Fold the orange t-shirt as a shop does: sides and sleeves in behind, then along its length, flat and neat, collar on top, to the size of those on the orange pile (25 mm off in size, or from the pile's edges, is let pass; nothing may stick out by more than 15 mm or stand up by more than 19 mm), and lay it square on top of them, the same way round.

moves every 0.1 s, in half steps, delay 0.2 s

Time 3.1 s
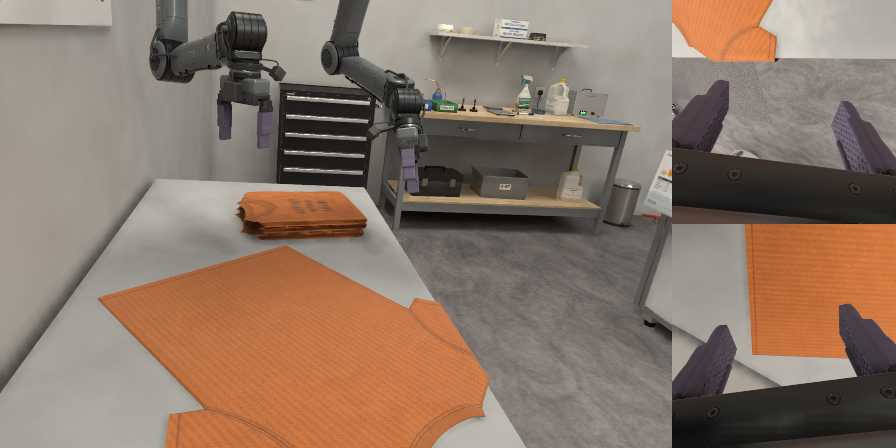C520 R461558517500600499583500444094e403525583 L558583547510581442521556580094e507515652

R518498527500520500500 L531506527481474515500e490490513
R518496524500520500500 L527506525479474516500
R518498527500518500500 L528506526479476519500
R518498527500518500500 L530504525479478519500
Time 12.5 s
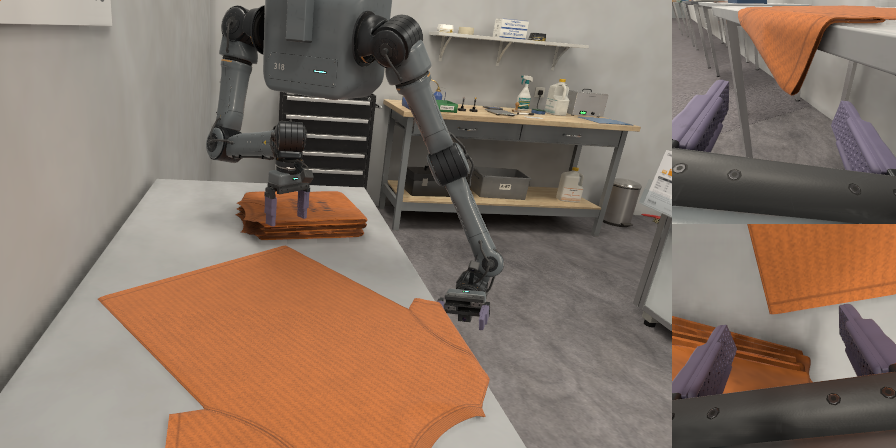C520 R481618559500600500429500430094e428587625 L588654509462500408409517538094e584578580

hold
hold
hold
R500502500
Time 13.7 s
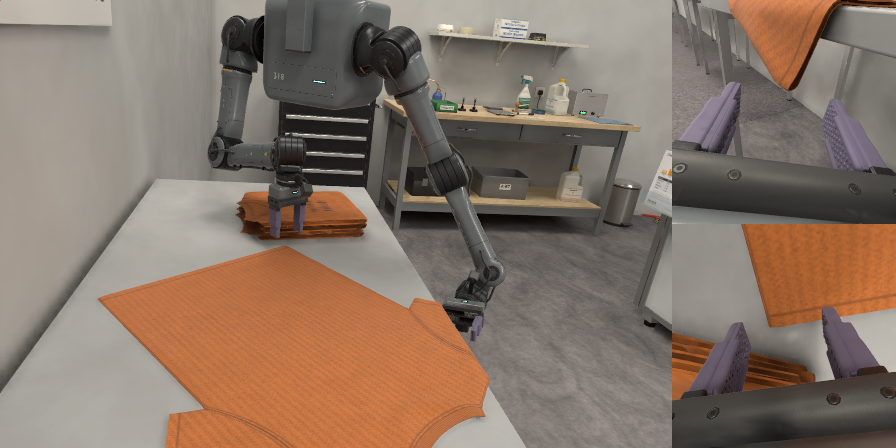C520 R482626559500600500428500430066e430591626 L584656502457500410410513542075e584581578

R500522500498500501497 L480498465502508506495
R502520499 L480496465504506505500
R500520500500500500497 L479496463502504503496
R498520501 L479500466502504503500
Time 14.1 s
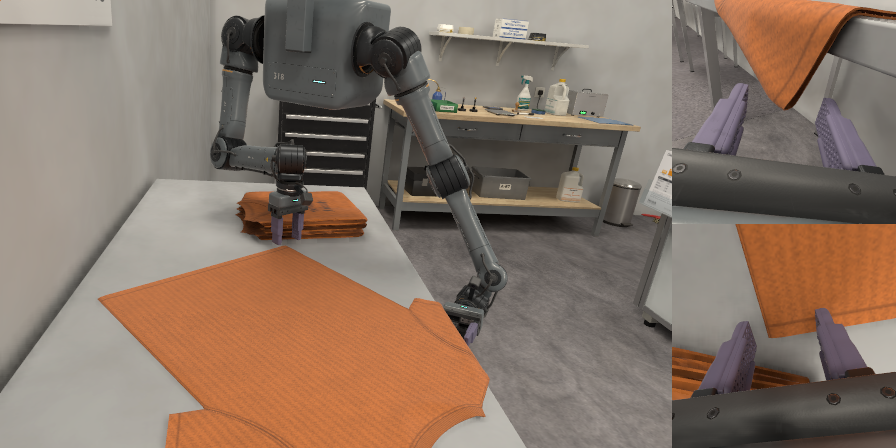C520 R482631559500600500428500431055e431591628 L580655494453500412412507547063e584581571

R499518498 L480500465502506503497
R502514499 L484500469502504503500
R500510500 L489498476501502502500
R498506501 L494500489501502502500
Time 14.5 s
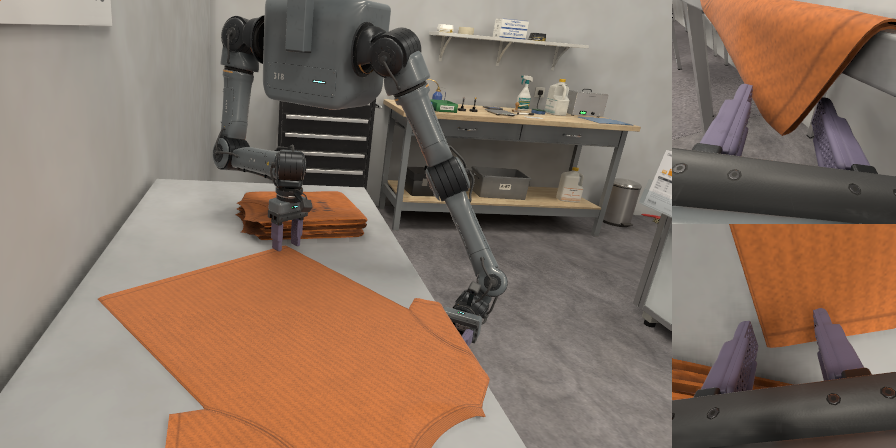C520 R482635559500600500428500431052e432592630 L575655486450500413414504550056e582581566

R500502500500500500497
L500500500
R500500500
hold
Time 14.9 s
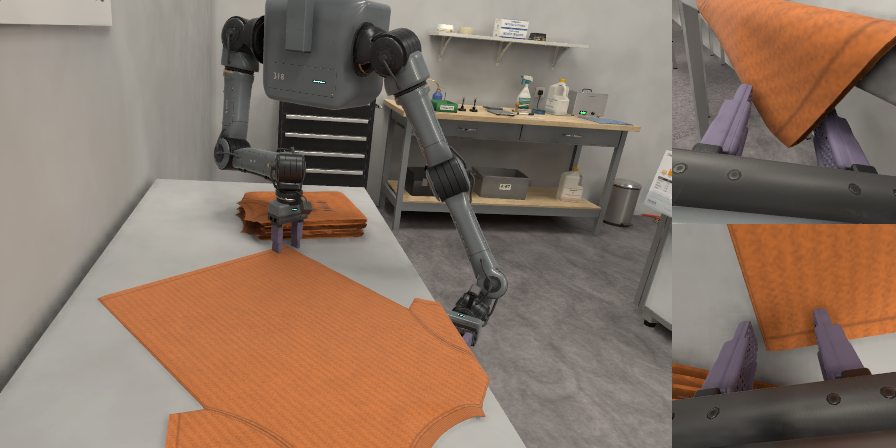C520 R482636559500600500428500431052e433592630 L575654485449500414414503551056e582581564

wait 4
L500500500500500500493
hold
R500502500
hold
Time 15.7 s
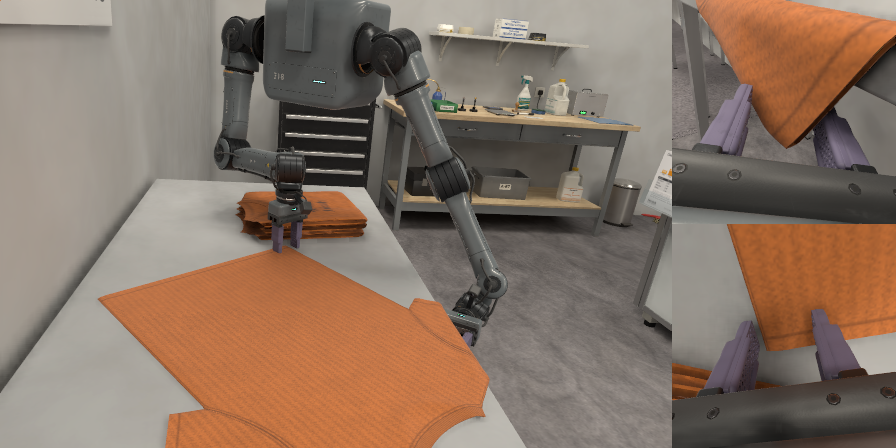C520 R482636559500600500428500431049e433592630 L575655485449500414414503551056e582581564

hold
hold
L500500500500500500490
L500500500500500500490
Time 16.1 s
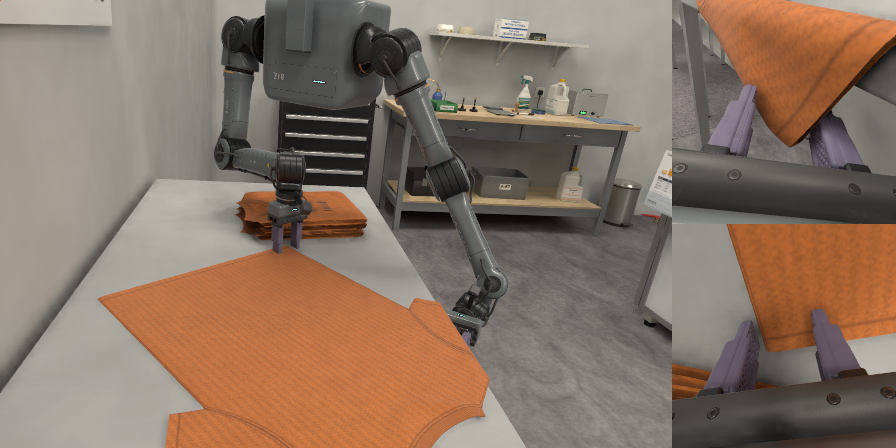C520 R482636559500600500428500431049e433592630 L575655485449500414414503551049e582581564

R500502500 L500500500500500500490
R500504500 L500500500500500500490
R500504500 L500500500500500500490
R500504500
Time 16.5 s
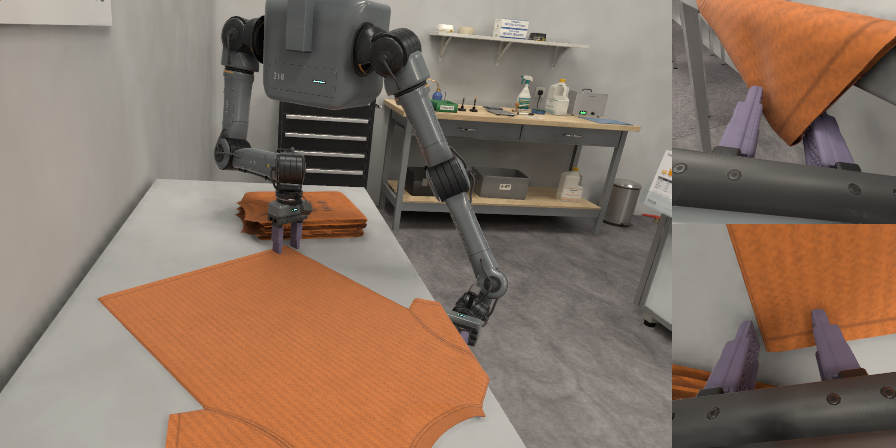C520 R482636559500600500428500431049e433592631 L575655485449500414414503551039e582581564

R500504500
R501504502 L500500500500500500490
L500500500500500500490
R500506500 L500500500500500500491
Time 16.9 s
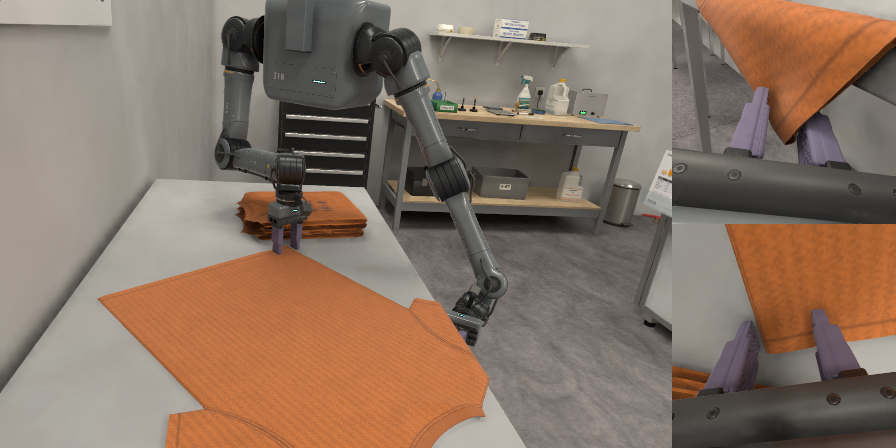C520 R482637559500600500428500431049e433592631 L574655485449500414414503551019e582581564

L500500500500500500491
L500500500500500500491
hold
hold
L501500502500500500495
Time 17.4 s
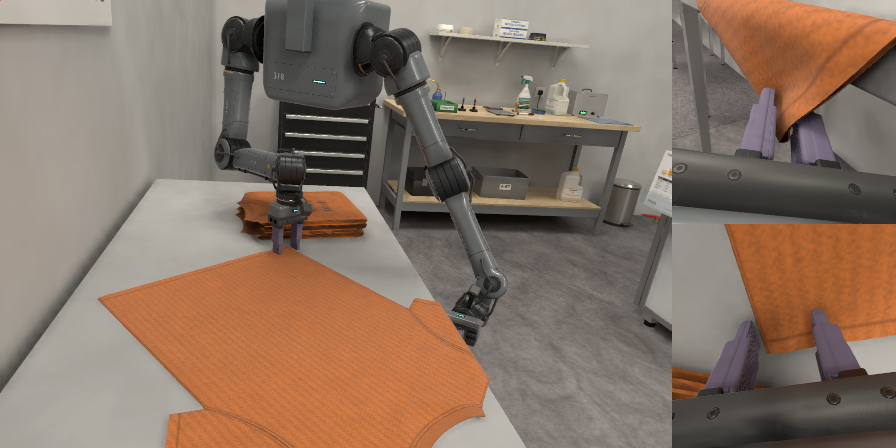C520 R482637559499600500428499431049e433592630 L574655485449500414414503551009e582581564

L500500500500500500495
L500500500500500500495
hold
hold
hold
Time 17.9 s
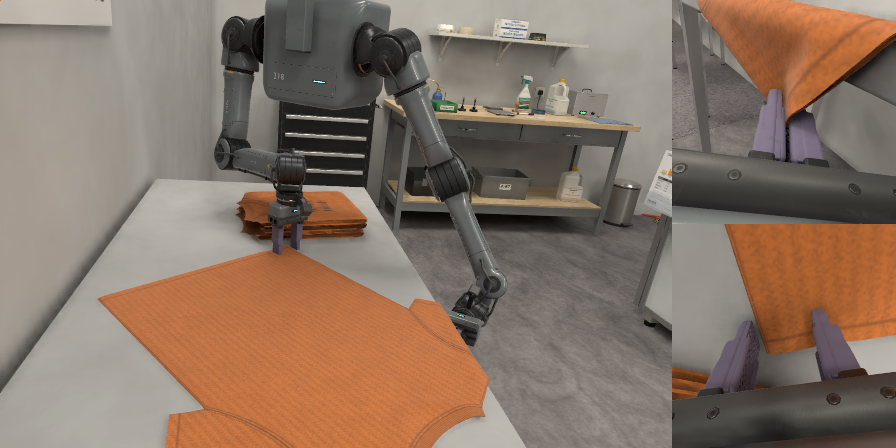C520 R482637559499600500428499431049e433592630 L574655485449500414414503551007e582581564

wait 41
R500504500502500499497
R499504498502500499492
R496506498
R495504496500500500488
R496504498
R497506500502500499495
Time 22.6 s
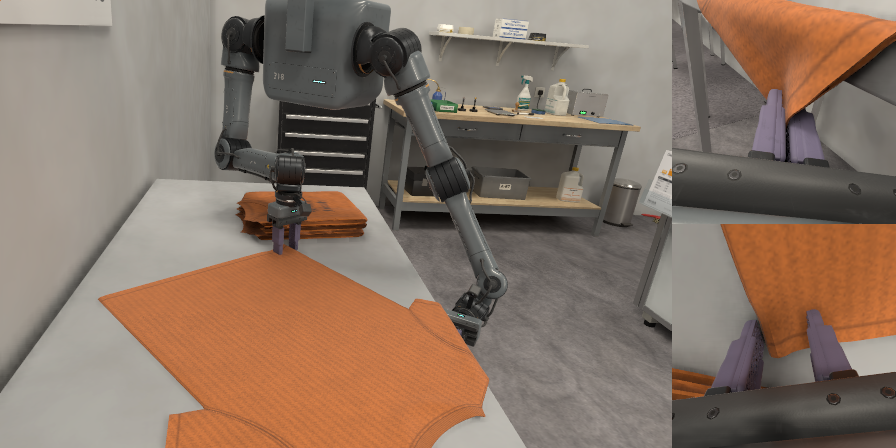C520 R481637558499600500428499431037e433592630 L574655484449500414414503551007e582581564

R496504498
R496504498500500500496
R495506496500500500500
R496504498
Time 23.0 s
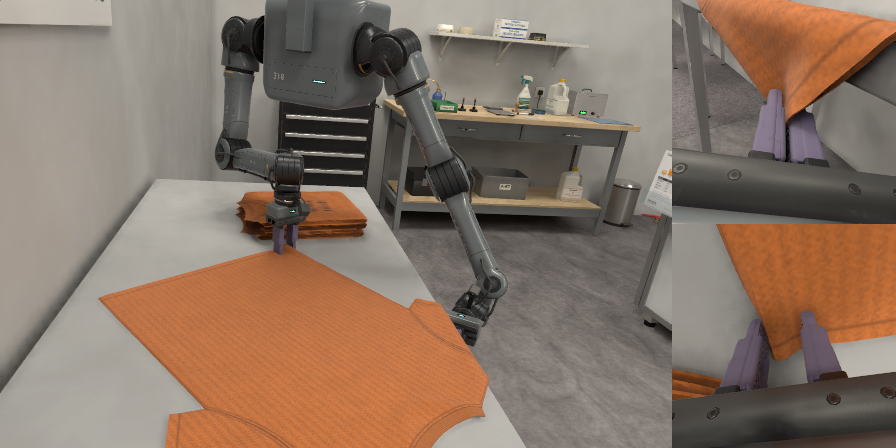C520 R481637557500600499428499431027e433592630 L574655485449500414414503551007e582581564

hold
R497506500
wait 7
R496504498502500499496
R493504498502500499490
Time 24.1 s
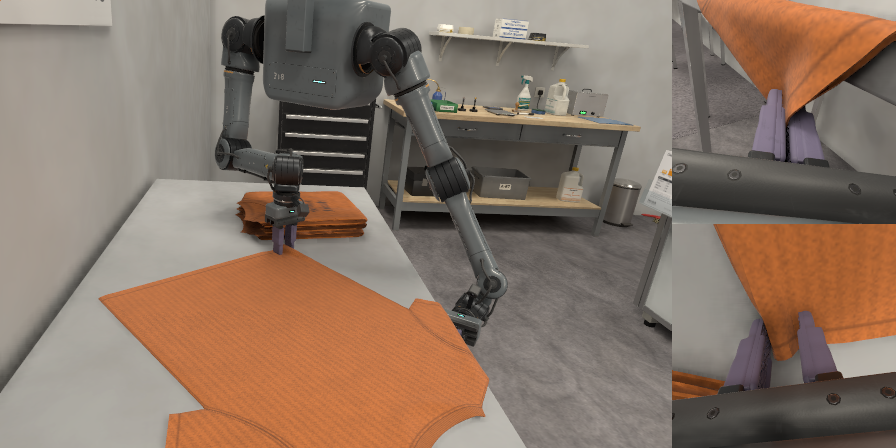C520 R480637557500600500428500431027e433592630 L574655485449500414414503551007e582581564

R494506499500500500500
R496506498500500500490
R496506498500500500496
R496506498
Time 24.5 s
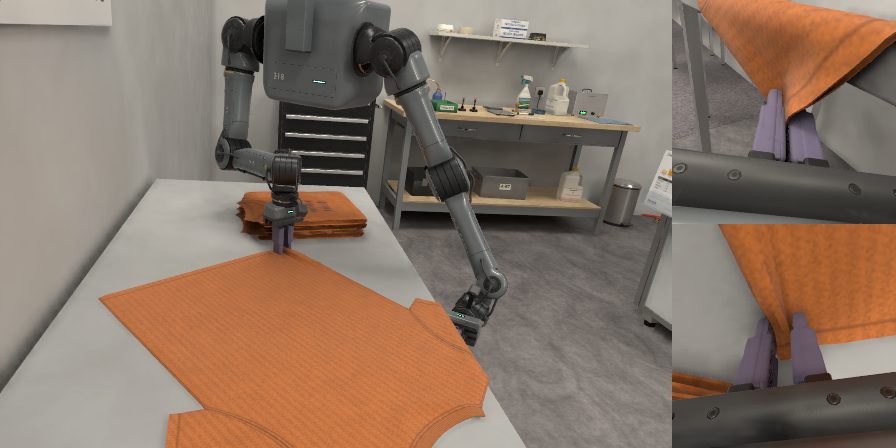C520 R479637556500600500428500431016e434592630 L574655485449500414414503551007e582581564

hold
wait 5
R496504498500500500493
R493504498500500500493
R496504498501500502493
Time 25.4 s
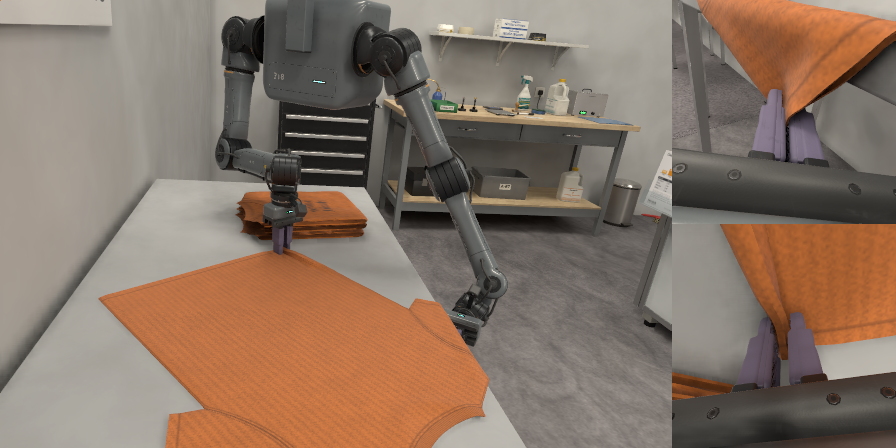C520 R479637556500600499428500430014e433592630 L574655485449500414414503551007e582581564

hold
hold
hold
hold
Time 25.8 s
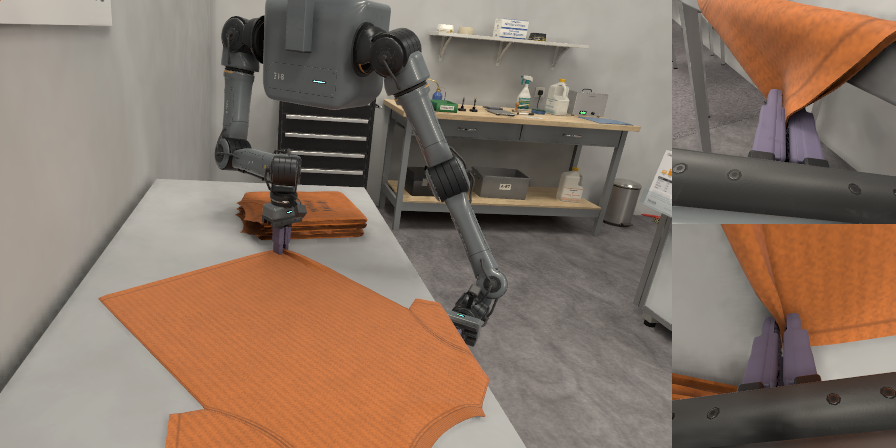C520 R479636555499600500428499430006e433592629 L574655485449500414414503551007e582581564

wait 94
L508500501497498492500
L515498503493496485500
L522494506490494477500
L526490505488492471500e499508544
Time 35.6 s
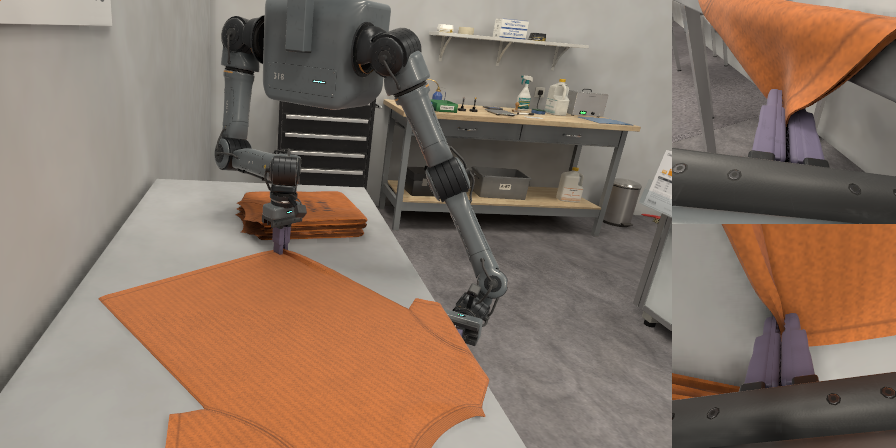C520 R479636555499600500428499430006e433592629 L576654485450501413414510549007e582581566

L529488505487492467500
R498502501 L529486505487492467500
L527482502487492467500
R500502500 L524482504486492465500
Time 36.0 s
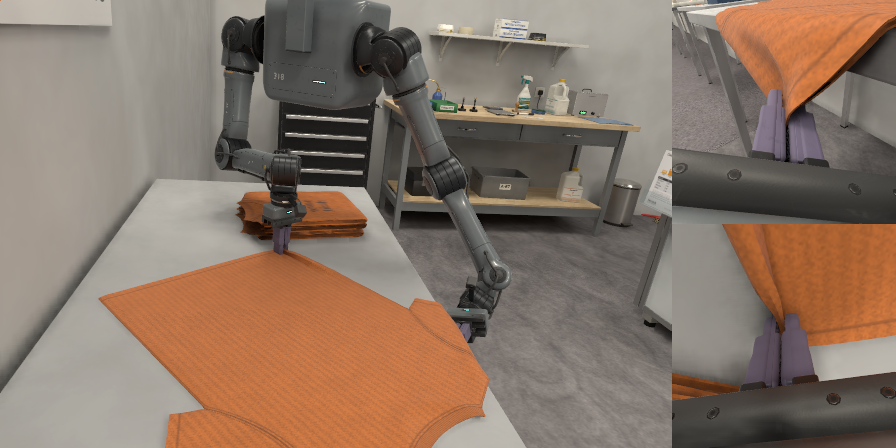C520 R479636555499600500428499430005e433592629 L582652486456504410416535542007e581583576

R500500500 L518482504487492467500
L516480501487492467500
L513478500489492466500
R500498500 L508478501493492465500
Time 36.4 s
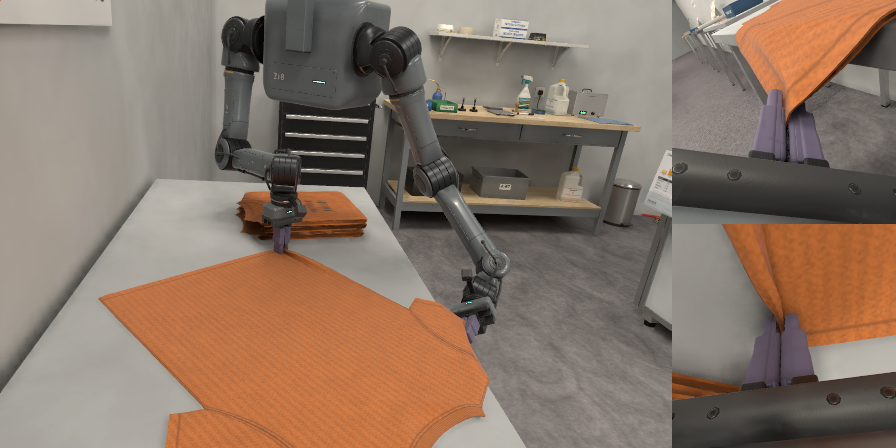C520 R479636555499600500428499430005e433592629 L587647486463505407426559533007e577585587

R498498501 L507476502496492465500
R497498500 L507474500496492465500
R499496498 L507470500496492465500
L507468500496492465500
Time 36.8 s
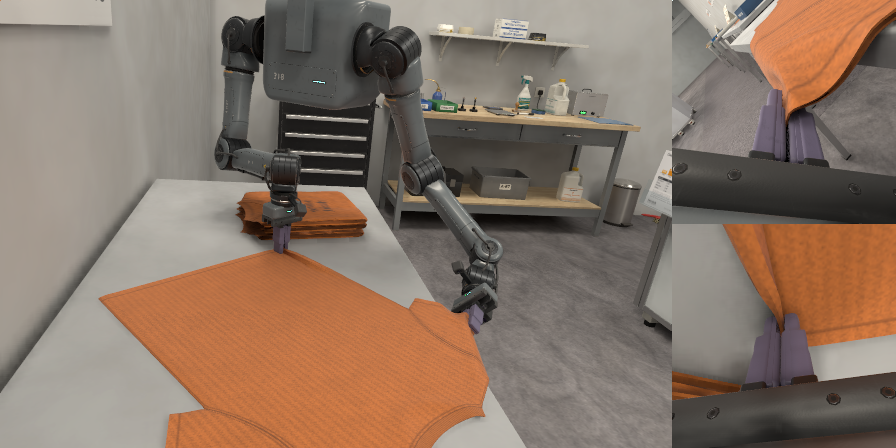C520 R478636555499600500428499430005e433592629 L589642486471511405444578526007e569586597

R500496500 L506466501498494464500
L506466501498494464500
R499496498 L504464499495492464500
R499496498 L504464499496492465500
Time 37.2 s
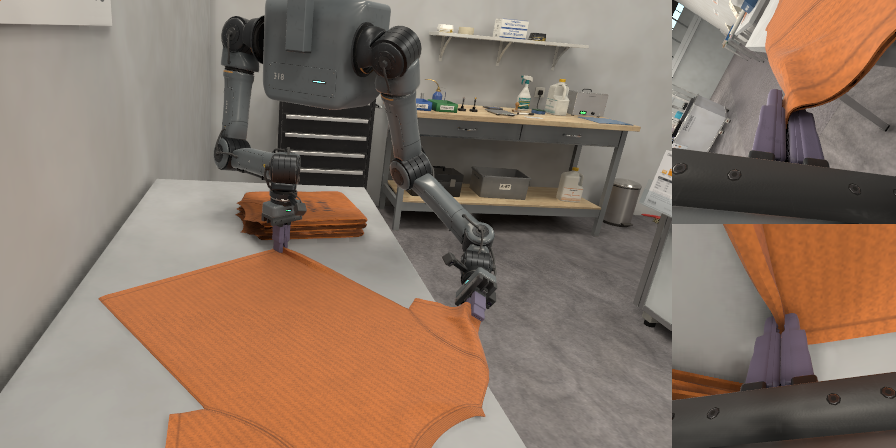C520 R478635555499600500428499430005e433592629 L590634486479516403467592522007e563586606

R497494500 L502464499500494464500
R499494498 L499464496505498464500
R498492497 L494464489509500465500
R496490495500500497495 L491464485510498467500
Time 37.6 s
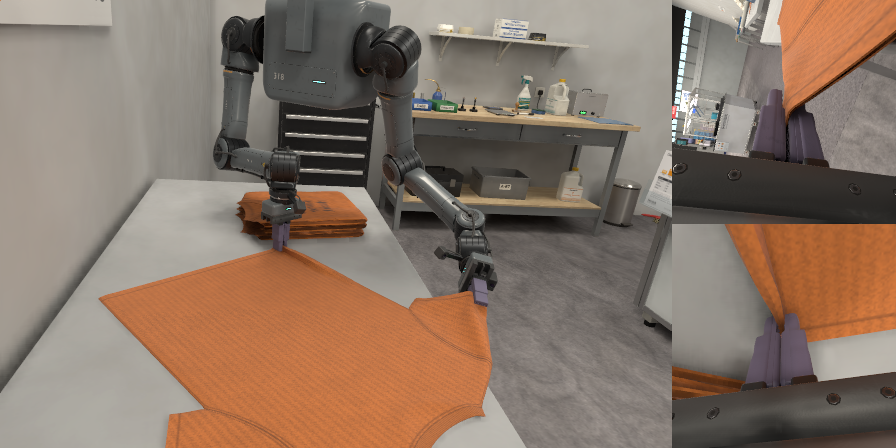C520 R478634555499600500428499430005e432591628 L590626486489521403493597522007e558585612

R492488493 L486462478512498466500
R492486493500500500500 L480462475512500466500
R493486490 L480460470510500464500e502500499
R493486490 L477460467510500464500e500504493
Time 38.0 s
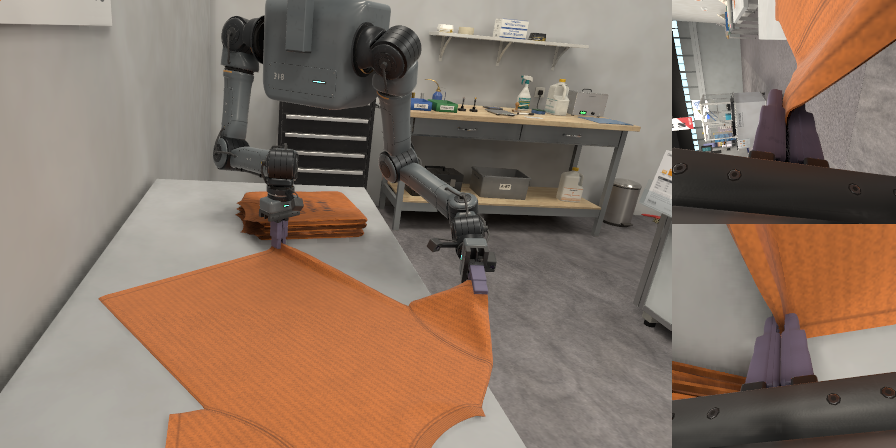C520 R477631554500600500428500431003e432591627 L587618481496531405518594530007e556585613

R491488492 L476462466512500466500
R488488491 L475466464512500466500
R490488490 L474470467512500466500
R491490492 L474474470512502466500
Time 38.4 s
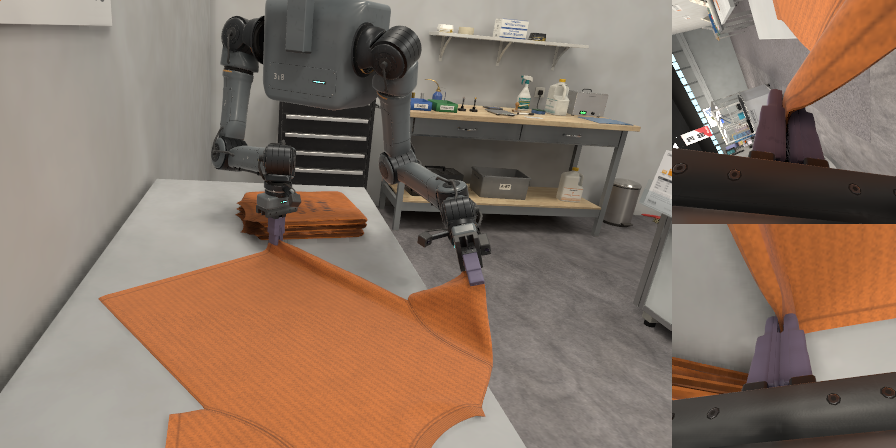C520 R475628552500600500428500431003e431591626 L582610474506540408542582538007e555586610

R491492492 L474476470514506466500
R490494490 L471478469517508469500
R490494490 L470480468517510469500
R490492490 L466482466517512469500
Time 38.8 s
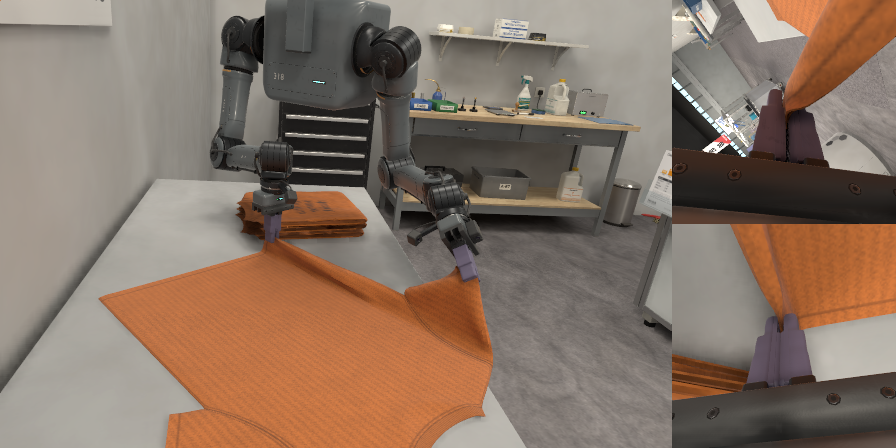C520 R473626550500600500428500431003e431590624 L576604467513547413563564544007e555589603

R487492490 L463482465517512469500
R487494490 L465482464517512469500
R489496489 L461484462517512469500e540500437
R489496489 L461486462517512469500e555492427
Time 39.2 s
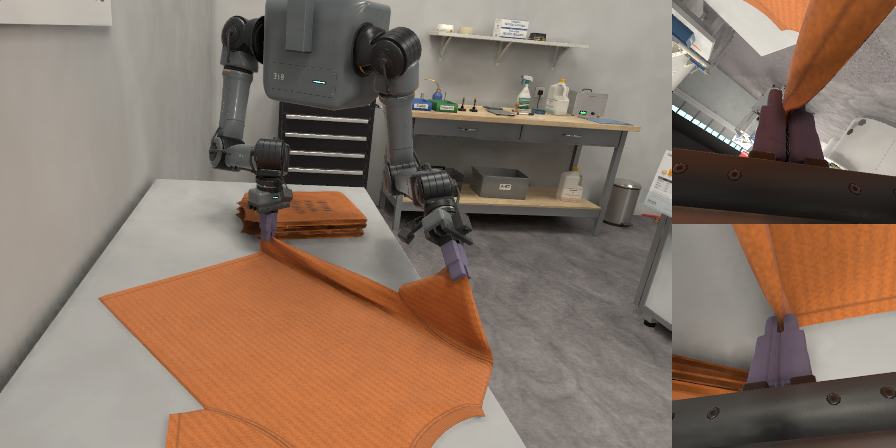C520 R470625547500600500428500430003e430590623 L568600459517554418579542544007e559590593

R487494487 L458488462517512469500e567484413
R487494487 L458490462518510471500e574472400
R489496489 L466492468514508476500
R494498492 L477494477509506483500
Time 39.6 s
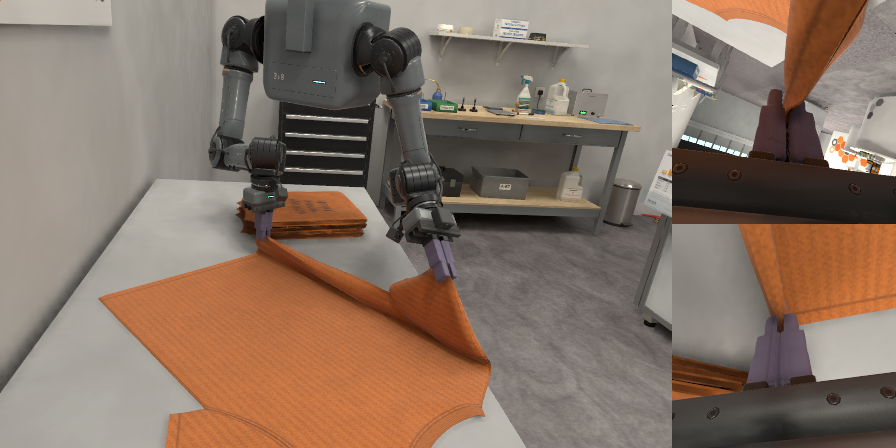C520 R467624545500600500428500430003e430590621 L559598451523560424590516540007e573587574

R496500498 L488500491
hold
R498500501 L500500500502500499500
hold
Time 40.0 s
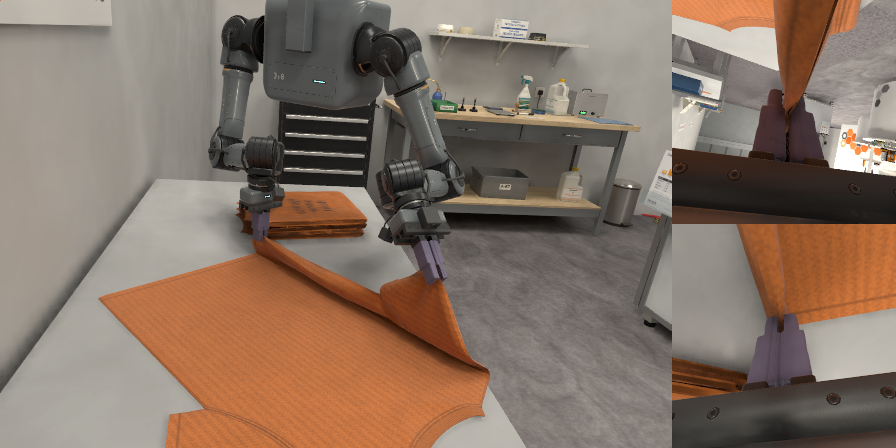C520 R466623544500600500428500430003e431589621 L556597448526562426592507538007e579583565

hold
hold
hold
hold
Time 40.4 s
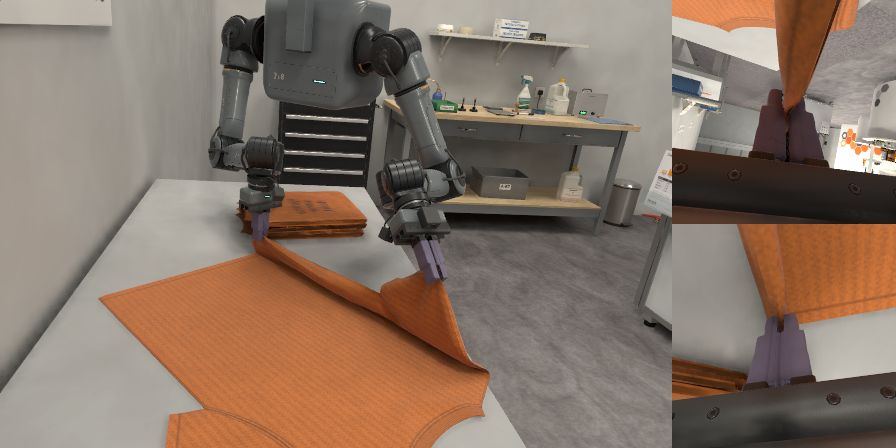C520 R466623544500600500428500431003e431589621 L556597447527562426592507538007e579583564

L500500500
hold
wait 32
Re491498492
Re481494482
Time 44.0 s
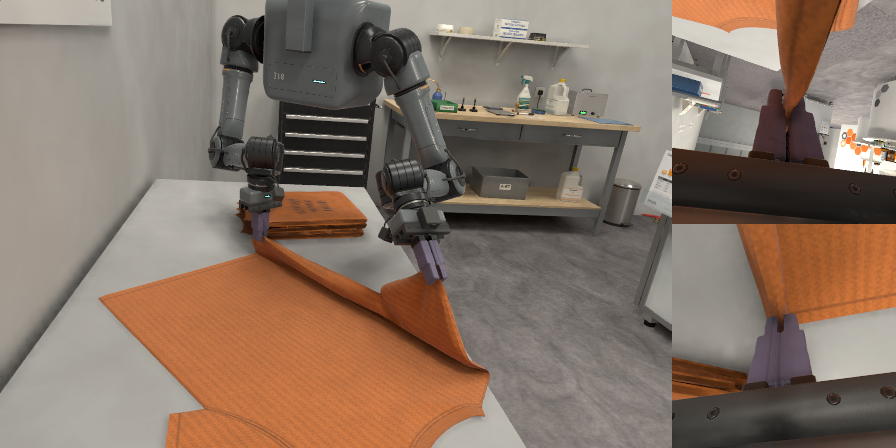C520 R466623544500600500428500431003e431589621 L556597447526562426592507538007e579583564

Re479490476
Re479488473
Re479488473
L499500498
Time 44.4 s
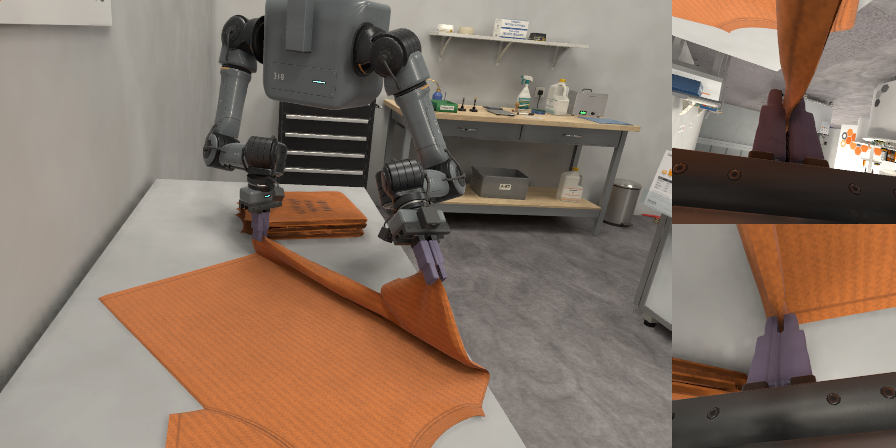C520 R466623544500600500428500431003e426587616 L556597447526562426592507538007e579583564

R496500498 L491504492500504497500
R494502495 L482508483502506493500
R491504492 L468512472506510488500
R489504489e509502505 L462516461508512484500
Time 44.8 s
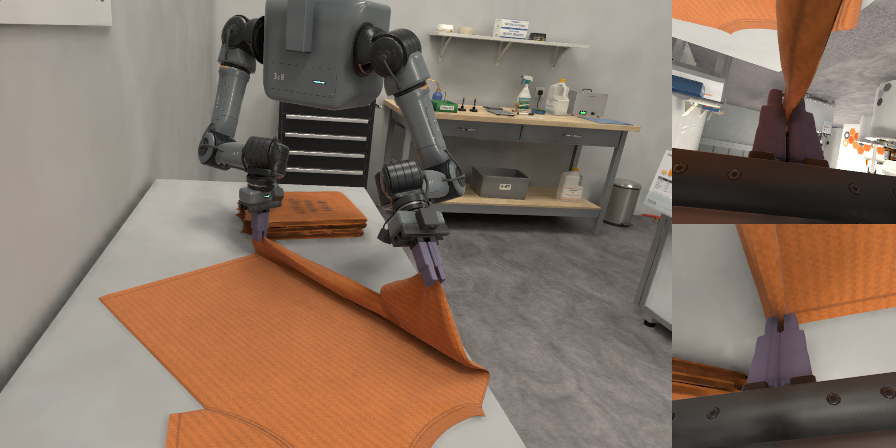C520 R466624543500600500428500431003e425587614 L554598446526562426593504536007e579582562

R487504487 L459520461509514483500
R489506489 L458520462509514483500
R489506489 L458522462508514484500
R489506489 L458524462507516482500
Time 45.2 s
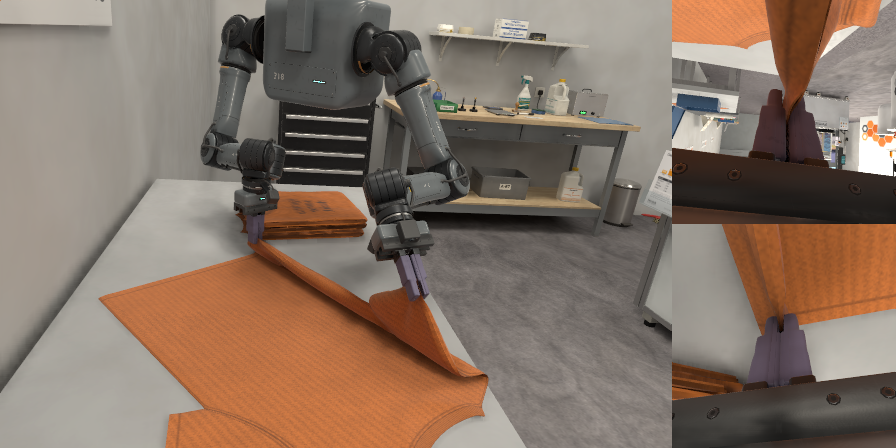C520 R463625541500600500428500431003e427587615 L545602437527563427596489527007e577579550

R489506489 L459526463508516481500
R487508490 L462526464509516483500
R487508490 L460528465509516483500
R489508489 L459530466509516483500
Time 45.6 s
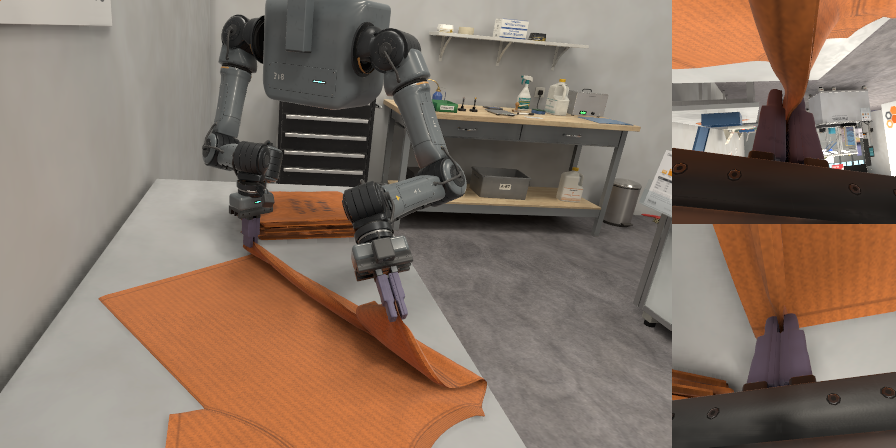C520 R461626538500600500428500430003e428587614 L536608428528564428596474514007e571578540

R490508490503500498500 L462530464506514485500
R490510490505500496500 L463532465505512486500
R490510490505500494500 L464534467505512486500
R491512492505500494500 L463536468505514486500
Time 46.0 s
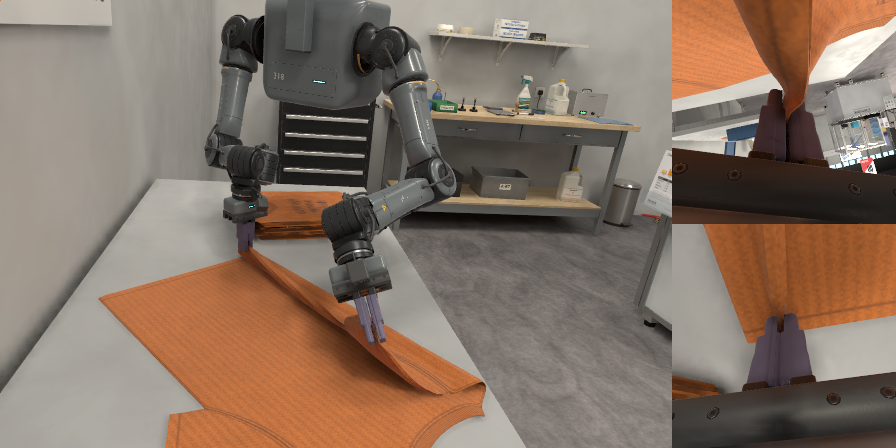C520 R458628536502600502428503431003e431587614 L528615420528564429593462503007e563576532

R491512492504500495500 L466538468506512488500
R491510492505500496500 L467540470506512488500
R491512492506500495500 L467540470505514486500
R493512490505500494500 L468540472505512486500
